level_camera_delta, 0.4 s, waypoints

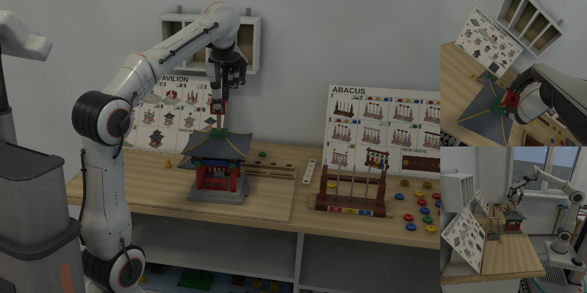R 0 448 1389, 0 100 -1, 14 1 99, 39, tips 21 35 176, 34 95 178, 9 96 178, -14 61 79, -31 60 72. Base. Camera 751, 0 39 92, 100 -1 0

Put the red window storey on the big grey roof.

R500539500500500500485t501515496i499492498m500493498r500500500l501500500
